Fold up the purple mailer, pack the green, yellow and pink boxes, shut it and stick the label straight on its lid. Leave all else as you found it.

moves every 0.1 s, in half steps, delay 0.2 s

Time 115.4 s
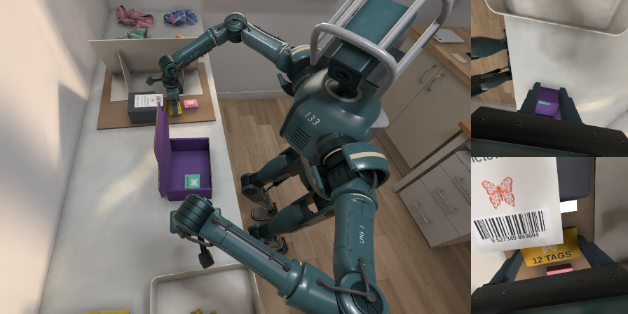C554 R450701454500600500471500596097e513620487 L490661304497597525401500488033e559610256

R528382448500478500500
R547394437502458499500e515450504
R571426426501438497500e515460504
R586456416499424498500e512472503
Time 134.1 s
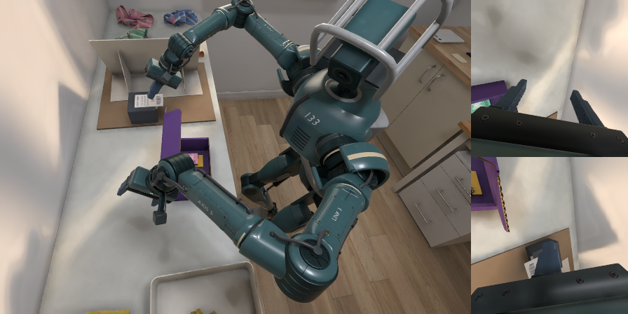C554 R439654417446582481420443479000e515605486 L449655319443582507418443503082e539604269

R500500500
R501500497500500500540 L501500502
R503500492500500500540 L501500506
R503500488500500500540 L500500509
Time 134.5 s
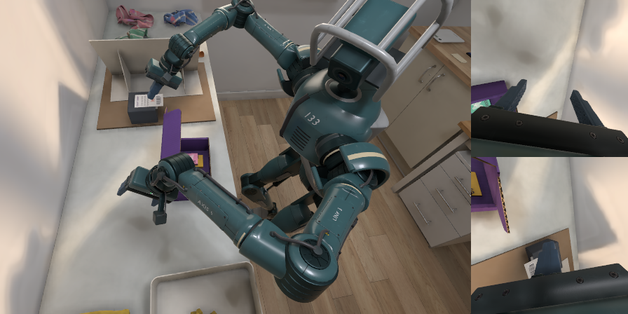C554 R439654417446582480421443479000e515605486 L449655319443582507418443503082e539604269

R502500486500500500540 L501500511
R504500485500500500540 L501502511
R504500485500500500540 L502502513
R503500488500500500540 L503500512
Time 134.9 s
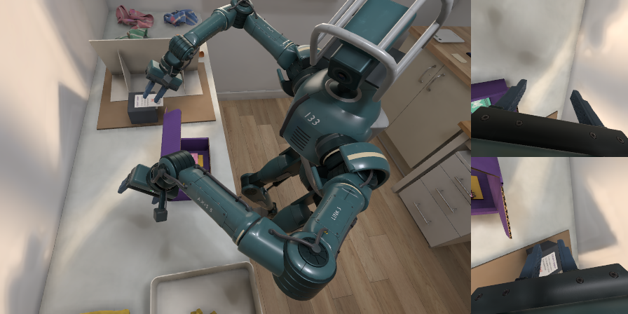C554 R439654414446582480421443479034e515604485 L449654320443582507418443503082e539604270

R503500488500500500534 L503500510
R510500484 L506500513
R521500479 L515500522
R529500482 L525498524
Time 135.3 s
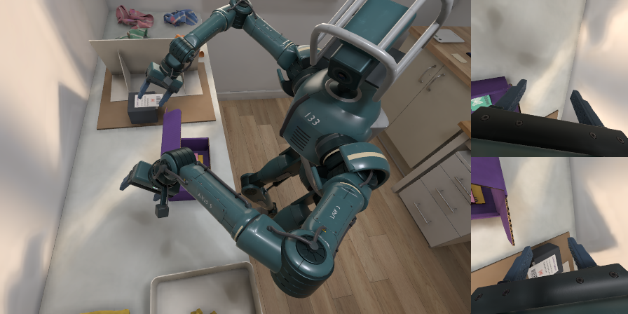C554 R440654412446582481421443479066e514604484 L449655322443582507418443503082e538604270

R534500488 L531500518e509490496
R536500487 L534500519e511490495
R537500480 L534500524e507492497
R528500480 L525500524
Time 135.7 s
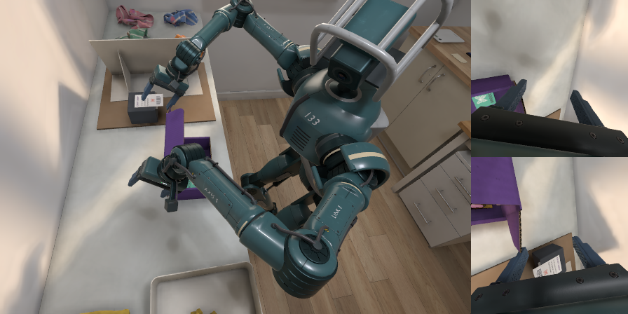C554 R446654409446582482421443479082e514603484 L455655326443582506418443503082e538602270

hold
R502502495 L501502506
hold
hold
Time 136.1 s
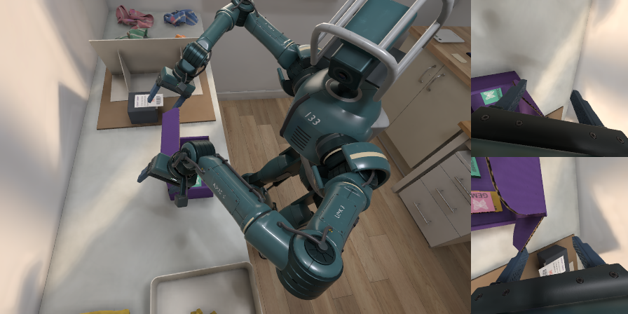C554 R451654407446582481421443479082e515602484 L459654329443582506418443503082e540601270

hold
R514500487498498501500 L515500522503496501500
R526498476498496501500 L529498541503494501500
R529498468 L531498550
R526500463497496495500 L521500548502500495500
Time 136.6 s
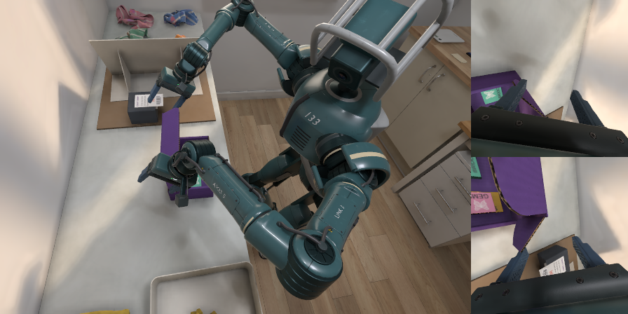C554 R452654406446582481421443478082e515602485 L460655330443582506418443502082e540601270

R518510460497486470500 L509510542509512473500
R510520462493476448500 L501518539518524451500
R502520463485472443500 L494518538527528447500
R501518466479474448500 L492516535533526453500
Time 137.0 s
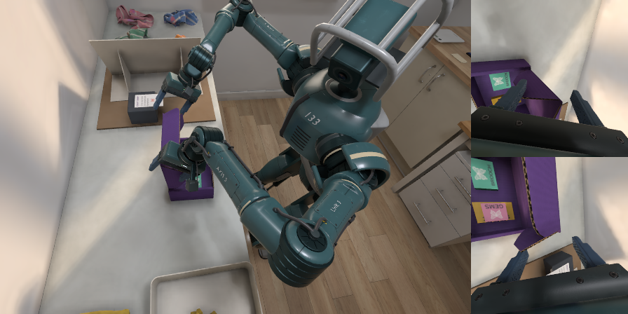C554 R458655400454586477418449474082e513601481 L465655340450586509414449502082e536600274

R503518474477480449500 L495514527535518457500
R502516481479488452500 L496514520531512458500
R499510489487494469500 L496510511520506473500e480526519
R500504496 Le493506508
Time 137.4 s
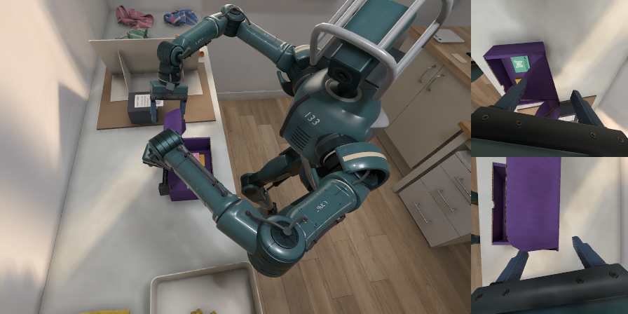C554 R458659393496593462409481462082e506609474 L463659347486593535402481511082e528609279

hold
R502500499498502501500
hold
hold
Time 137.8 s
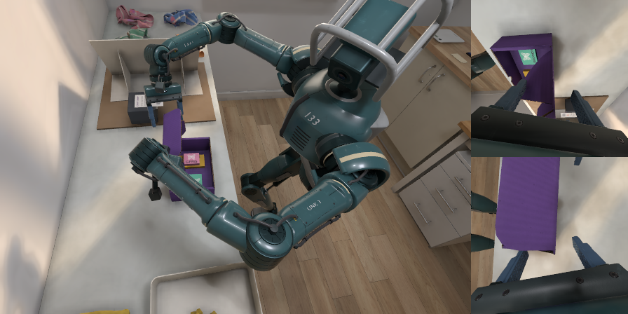C554 R458660392510590458409492460082e503613471 L463660348499590544401492513082e525612281

hold
R504502500502500499463 L505502496502498499460
R510504502502498499500 L511502490502496499460
R512504501499496498500 L514504489500496500461
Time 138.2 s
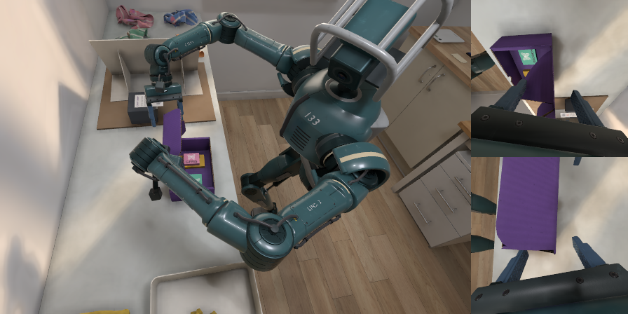C554 R458660392510590457408491461082e504613471 L463660348498590544401492513082e525612281

R512502503 L514504489500496500500
R515504504501500506500 L517506494498498505500
R520506504501500515500 L521508498497498512500
R529512504500500522500e523492538 L530510503494498521500
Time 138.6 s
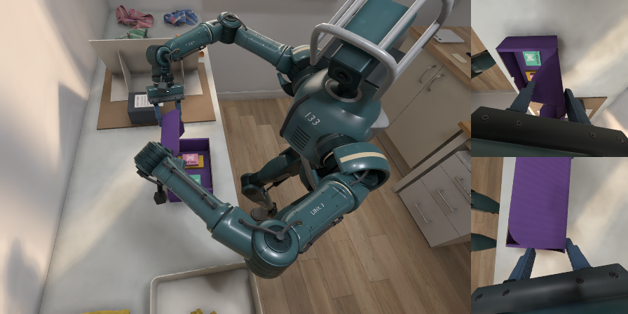C554 R460661392512590457409492459054e504613472 L465661346497590544401492511053e528612278

R533516504497500526500e527492542 L536516505493500526497
R535520503499502530500e531494545 L536520505493500528500
R533522504497502530500e528500540 L536526505493500528500
R531526505497500530500e528498535 L536530505492500529500
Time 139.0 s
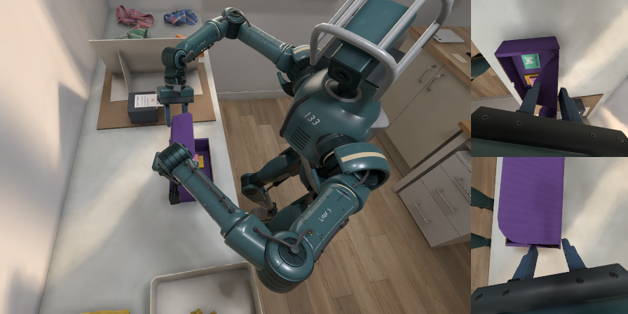C554 R466663393498590457411479459045e509612480 L471663346484590540403478510035e534611272

R527530505500500531500e524502531 L533532504492498529500e523494482
R526534503500502531500 L529536504493498528500
R523536502498502532500 L526538503494498529500
R519538502498502532500 L523542502492500530500
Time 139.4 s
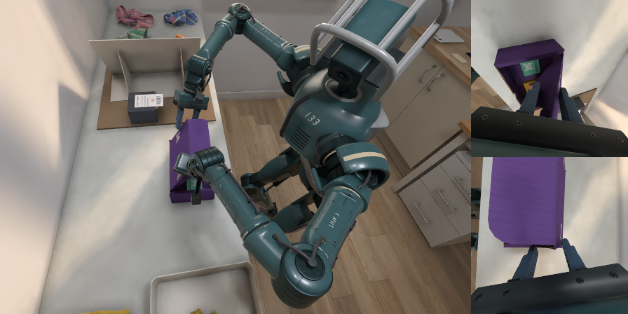C554 R473669395478587456418459460045e514611488 L478668347464586535410458511035e540610266

R514534502498502528500 L519540502493498526500
R509522500497502517500 L510526502496498515500
R502508499499500507500 L503512501498500505500
hold
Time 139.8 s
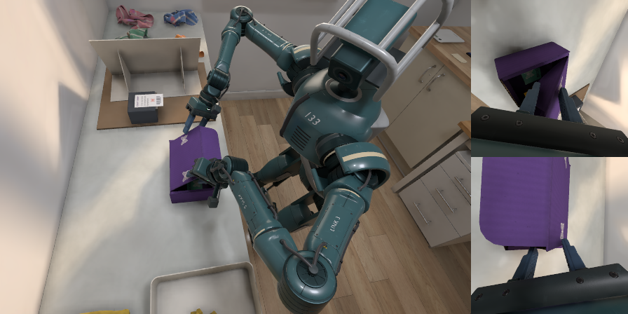C554 R478676395459579454429441462045e517616492 L483675348446578531421440513035e542614264

hold
R497502504518478505500 L498506496479522499500
R497504508537458511500e489464481 L499508494460544500500
R497504508546448513500 L497508493451554499500
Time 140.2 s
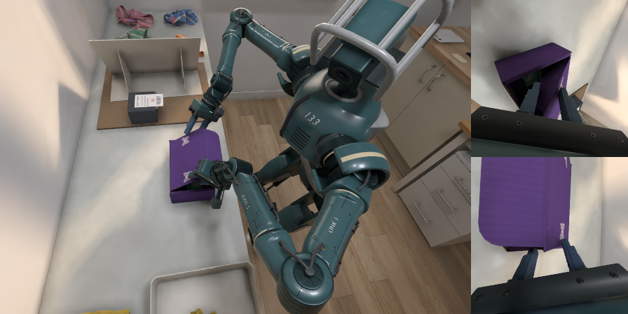C554 R478677395456577454431438462045e517617492 L484676348443577530423438514035e542615264

R497506508545450509500 L497510493454550498500e477454536
R498506505532464507500 L497510495467536496500
R497502504519480502500 L498506496479520494500
R488484499511490490500 L487486495489510487500
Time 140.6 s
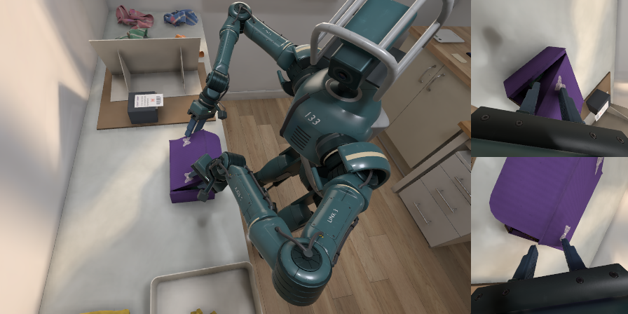C554 R477678397463586464455450426045e514610487 L484677347453585523435449556035e538606269

R477464498509494478500 L473466495495508476500
R467454496507496468500 L462454496500504469503
R462458496505498464500 L460456495505500464500
R460466504501508462500 L459464484511492463500
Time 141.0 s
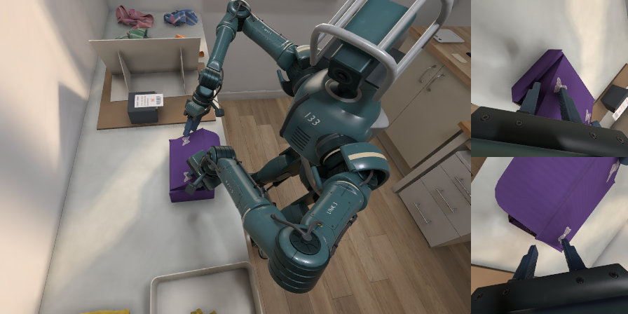C554 R475675397472591470461461417045e512606483 L481674346464591520437461567035e536602273

R464466513496518464500 L458472469515488466500
R485446519493534486500e512476507 L457486439513508480500
R506422522494548512500e541450534 L454502420511534499500
R520406524496554524500e553444541 L443522447512548510500
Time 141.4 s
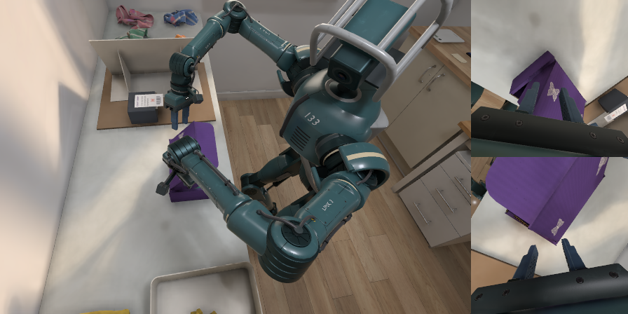C554 R466667398496596472448474419045e508605477 L472666342488596526426474562038e532604276

R524408522496556524500e553446532 L428538497511550513500
R526416503496556524500e543440510 L423550548510552511500
R533430477496556524500e529434482 L438554579510552511500
R538454446496554524500e509428445 L461560594510550511500
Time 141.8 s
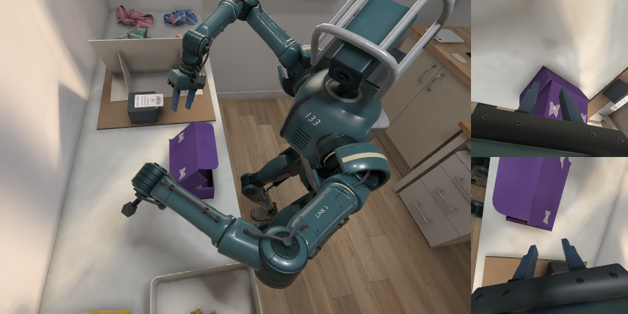C554 R469651402477594473428465440045e518594484 L463669331494594535444468576038e529613276

R538480426495552522500e495428411 L481566598510546511500
R538494413494540516500e486438393 L495572600506530508500
R540502407495524509500e486456393 L502570592
R540512412497510504500 L503544561
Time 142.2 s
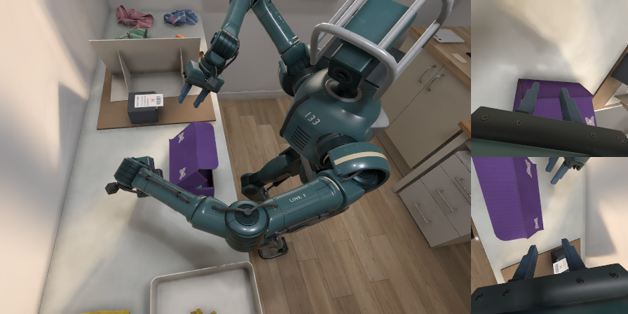C554 R477638393450585487418448477045e521580473 L451682349503590543481459589038e517624294

R536522423
R523516451500500500500 L499500503
R509506482
L501500502
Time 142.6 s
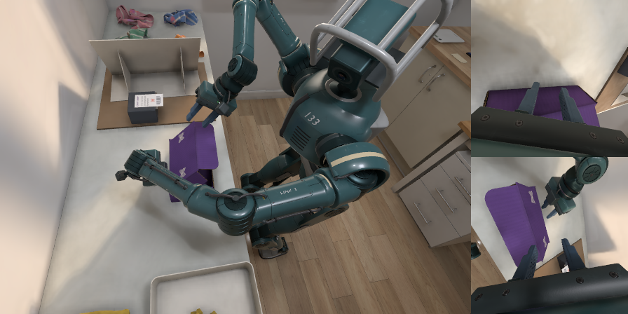C554 R485640376445583491418444487045e518573453 L451692362504590543486458590038e513629302

hold
R500504500500500500535 L502500499500500500532
R505524502 L509504500
R511546504 L517510503
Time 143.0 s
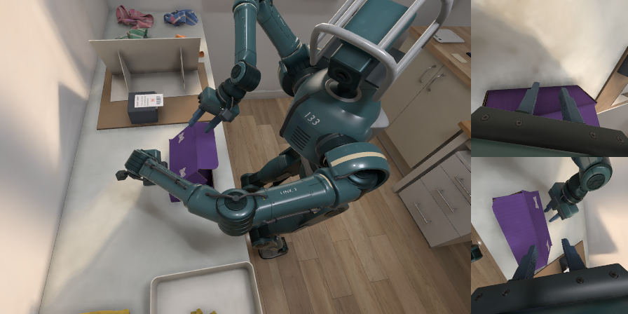C554 R486641374445583491418444487045e518573450 L451692362504590543486458590038e513629302

R515556504 L521512503
R516558506 L521512503
R518558505e489510481 L519508502
R517558503e489510477 L516506501
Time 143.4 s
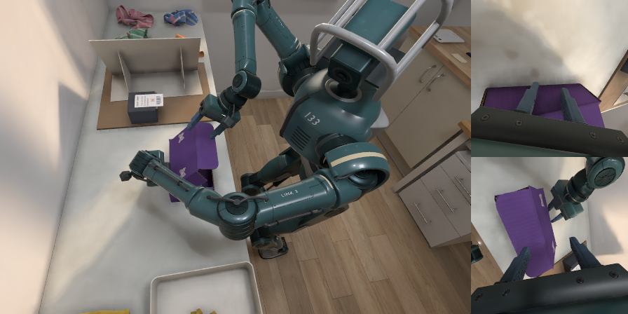C554 R488649374445583491418444487077e516575448 L454694363504590543486458590045e514629299

R514544502
R509528500
R500530500
R490542498501500497500
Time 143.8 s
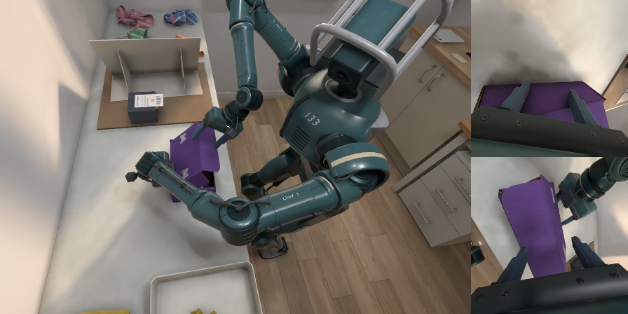C554 R491660375445583491418444487080e513577445 L457695363504590543486458590070e515629297

R479552497501500488500
R472552498503500479500
R479534499
R491512500502500495500
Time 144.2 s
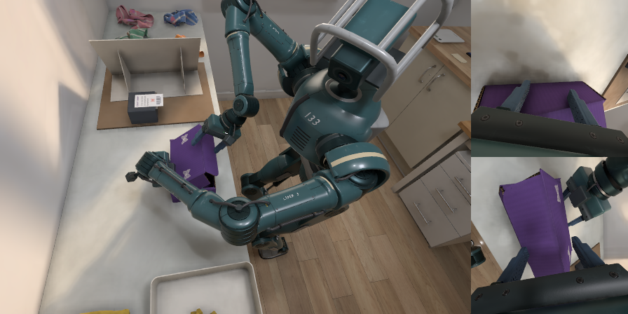C554 R490668375448585492416447487080e510582442 L457695363504590543486458590070e515629297

R498502501500500500500
hold
R498500501500500500470
hold
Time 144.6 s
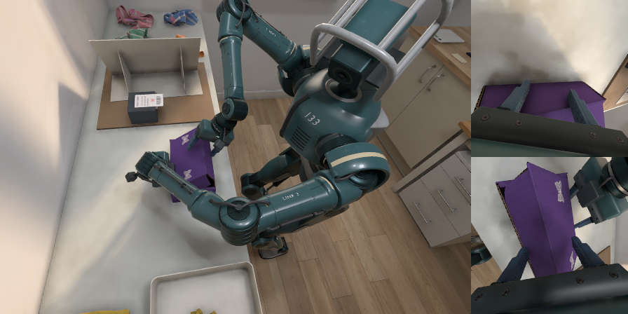C554 R488673374454589493412454486080e507585443 L457695363504590543486458590070e515629297

hold
hold
hold
R500502500500502500497
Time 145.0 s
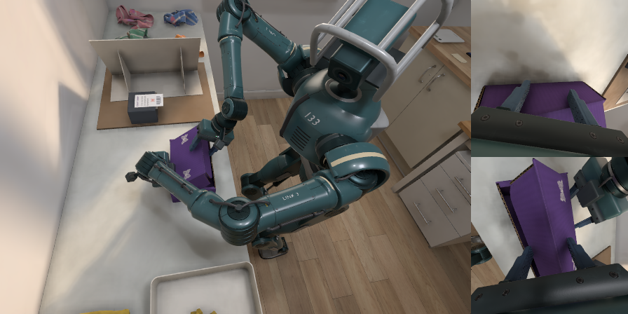C554 R487673374455589493412454486059e507586443 L457695363504590543486458590070e515629297

hold
hold
hold
hold
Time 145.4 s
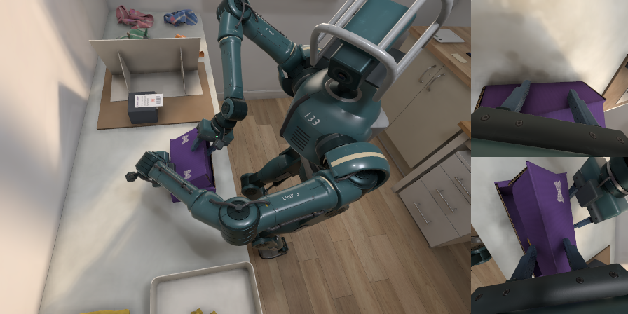C554 R487673374454589493412454486049e507585443 L457695363504590543486458590070e515629297

R505520502499498498505
R512536503501496493500e490514494
R513538505504498476500e487522502
R514530502507500459497 L500498496
R512526503509500440500 L490474469e506482484
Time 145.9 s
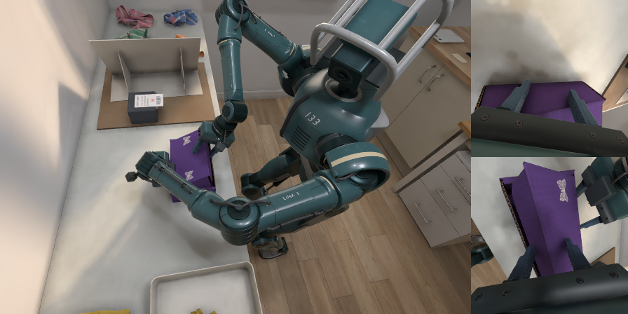C554 R489677375458590493411457484055e506587442 L457695363504590543486458590070e515629297

R515524504510500429500e482540513 L482446444e510470475
R512520503509500431500e470570499 L485440443e513470472
R509516500508500438500 L497448457
R507516501509498445500 L504458467
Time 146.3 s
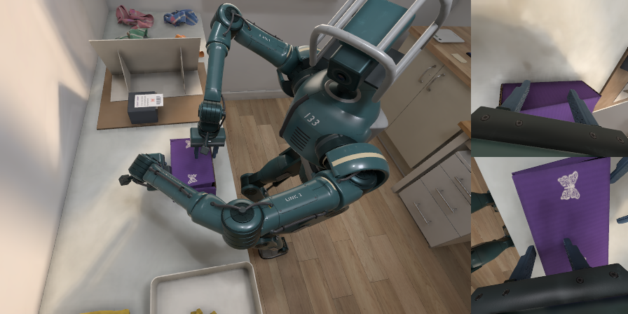C554 R492681376493600499402493484052e503595444 L456689357504590543486458590070e516626294

R505512502508498452500 L505458469
R504508500503500470500 L507458468
R505504502 L504458467
R514478502501500497503 L504458467500502500500
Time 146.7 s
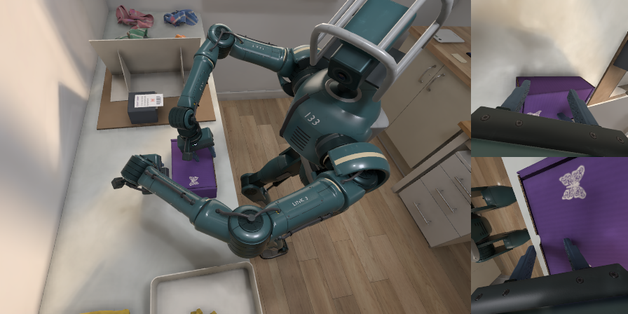C554 R492683375535594506408535484052e498609441 L456678348504590543486458589070e519621289

R523446507 L504458467e514476482
R524434513 L507458468
R521444521 L506460471
R519452526 L502476481
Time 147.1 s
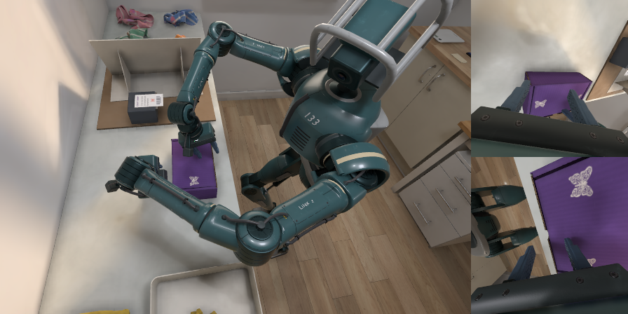C554 R495676376536593506408537485055e498607442 L457669341504590543486458590070e522617284

R517456525
R512472516 L500500500
R505490506
hold
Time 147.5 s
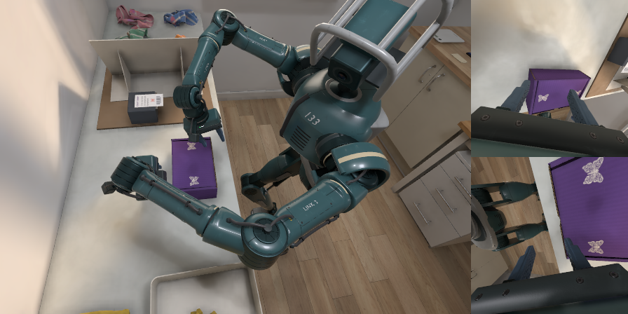C554 R499666381536593506408537485055e500601449 L458665338504590543486458590070e524615282

hold
R468488544497498521481e519474544 L517502498497476493460
R434474588492498544500e541456594 L533504495493452486460
R418464611490500562500e558458623 L542500495491440482460
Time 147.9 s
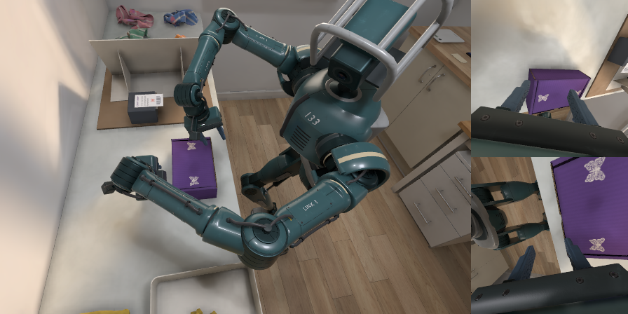C554 R499665382536593506408536484055e501601449 L458665338504590543485458589070e524615282

R415468610488500571500e567474625 L542500495491440482500
R411476610487498575500 L541504493491440482460
R411482610490498576500 L541504493493440481460e526472481
R411494610490498576500 L541502493492440479460
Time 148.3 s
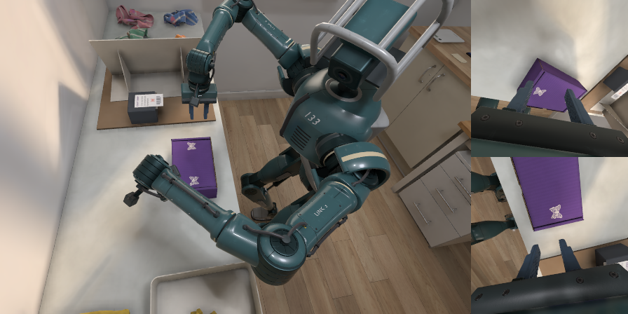C554 R481659405490599497402490482036e511593472 L467665337497592538444467576055e530611275

R411504610487500575500 L543502492490442480460
R416514605488500572500 L541502493491444482500
R422520600489498570500 L539502494492444484500
R426526600492498557500 L539504492491444482500e519474493
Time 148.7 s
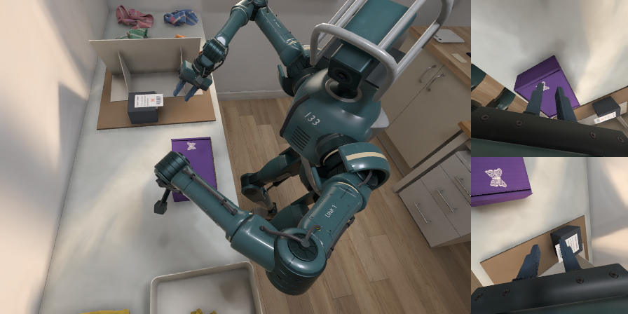C554 R462658427441579487422439485036e528602497 L476666336495595531414480546019e536605272

R430530603496500542500 L541504493493442481500e515472499
R450524575498502523500 L544502494493440481500
R480514532500500509500 L543502492491442482500
L530502494494460487500
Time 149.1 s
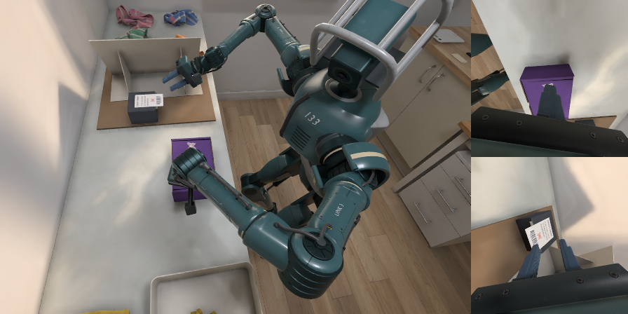C554 R447663447416552482450414489036e542618510 L484666335495597525400493507000e540600270

hold
hold
hold
hold
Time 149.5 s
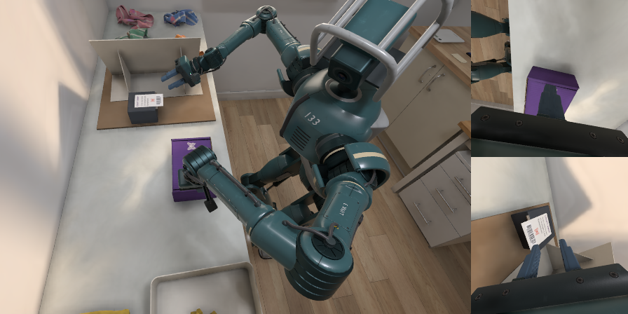C554 R446664448415550482451413489036e544620511 L489667334496598521401500484000e542597269

Re501512502
Re501522502
Re502526504
hold
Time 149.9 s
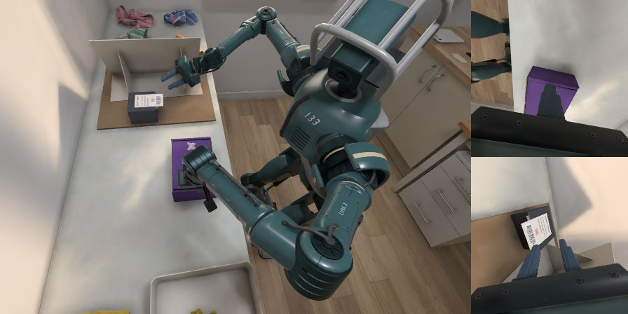C554 R446664448415550482451413489036e544621511 L489667334496598521401500484000e542598269

R499500503e504518503 Le500500500
Re504522503 Le500500500
R501502502
Re503518501 Le500500500
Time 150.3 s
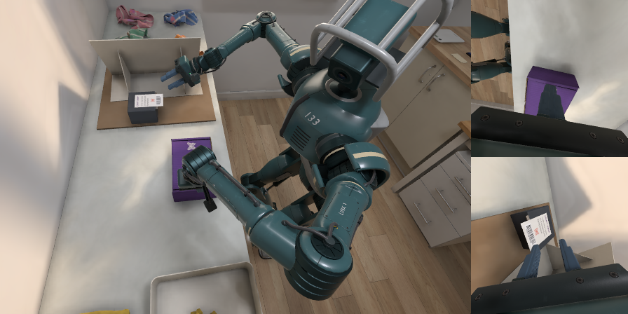C554 R446664448415550482451413489036e545625512 L489667334496598521401500484000e542597270

Re504522500
Re504522500
hold
Re504520500
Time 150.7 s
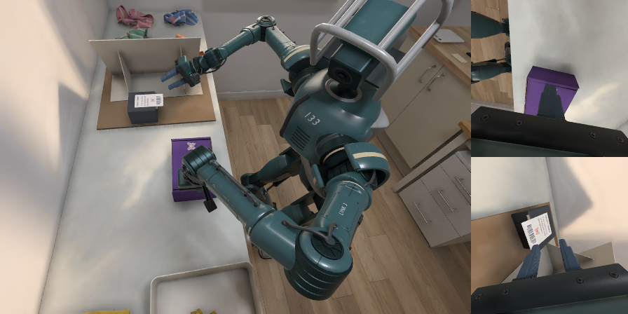C554 R446664448415550482451413489036e545630512 L489667334496598521401500484000e542598270

Re501524497
Re501524497
Re501522497
Re504524498
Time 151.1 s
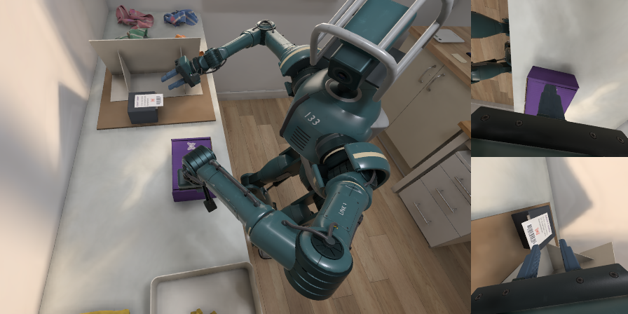C554 R446664448415550481451413489036e546634512 L489667334496598521401500484000e542597270

Re503526496
Re502530495
Re501534493
Re503538492
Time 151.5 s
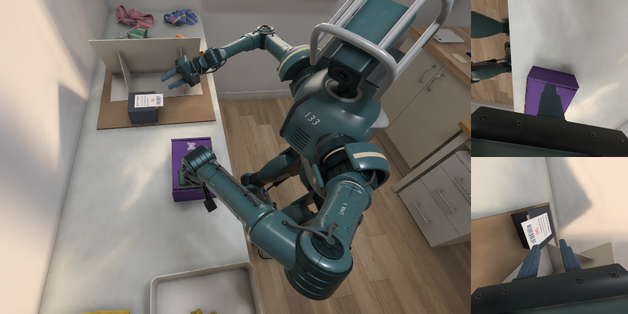C554 R446664448415550481451413489036e546639511 L489667334496598521401500484000e542597269

Re501542488
R500502500e502548486
Re502556481
Re500558478
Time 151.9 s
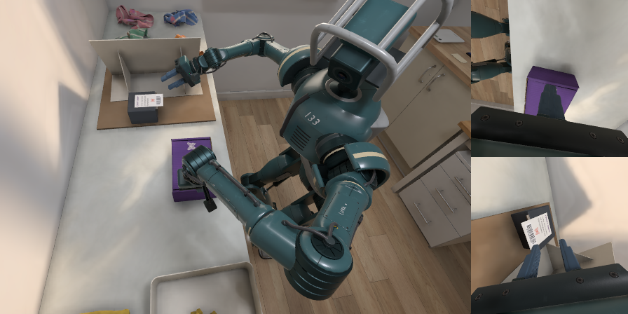C554 R446664448415550481452413489036e547647510 L489667334496598521401500484000e542597269

Re499562471
R502500499e499566465
R502502499501500497500e497570457
Re494570452
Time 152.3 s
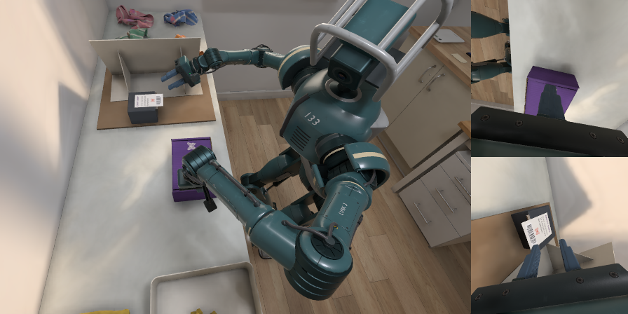C554 R446664448415549481452413489036e547659505 L489667334496598521401500484000e542598269

R499508498500502500500e500568449
R496532497498502510500e521560461
R494556496497500517500e541552471
R493570495497500517500e550546474
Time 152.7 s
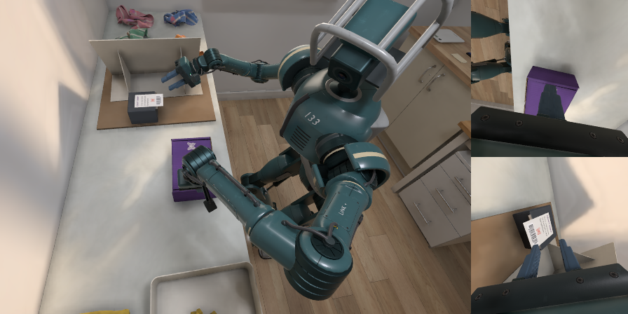C554 R446665448415549482452413490036e547673495 L489667334496598521401500484000e542597269

R490566494497502517500
R480558492
R472546493500500504500
R469524495
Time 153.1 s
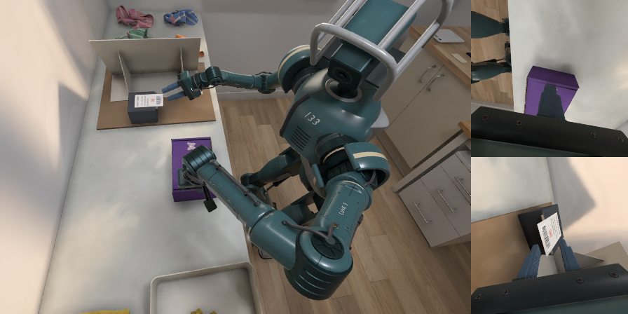C554 R444679447410538481463408492036e556683489 L489667334496598521401500484000e542597270

R475510494
R485502496
hold
hold
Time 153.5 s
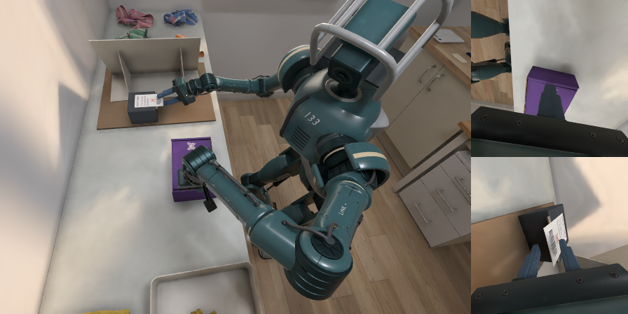C554 R438683445409537481464407492036e554686485 L489667334496598521401500484000e542598270

R500498500500500500464
R502494499500502500500
R502490499
R500494500500502500500
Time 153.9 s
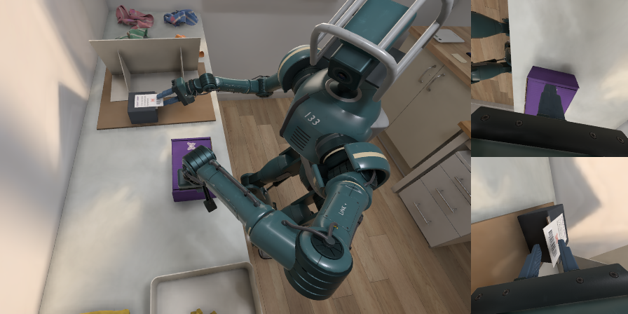C554 R438683446409537481464407492028e553686485 L489667334496598521401500484000e542598270

R500498500
hold
R502514499500500496500
hold
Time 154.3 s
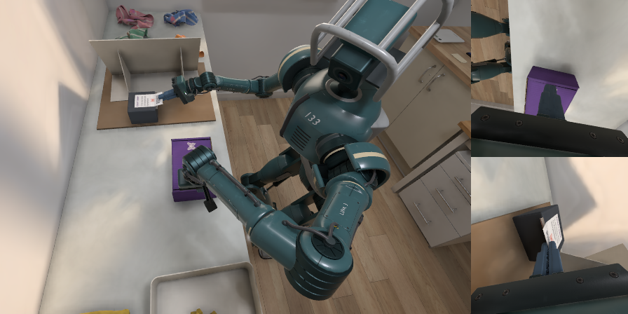C554 R437680445408535482465406493000e553686485 L489667334496598521401500484000e542597270

R502512499501500493500
R499490498502500481500
R495462498505500473500
R488432497502500481500
